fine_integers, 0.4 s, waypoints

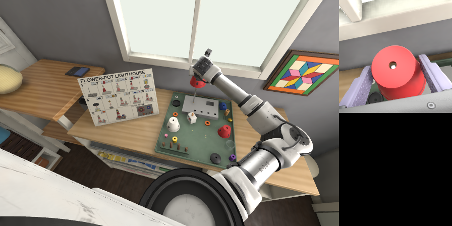R 892 65 272, 76 8 -64, 12 -99 1, 71. Base. Camera 242 24 698, 60 20 -78, 32 -95 0
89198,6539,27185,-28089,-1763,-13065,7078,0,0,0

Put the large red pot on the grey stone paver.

89152,6383,16002,-28084,-1761,-13081,6156,-4,0,0
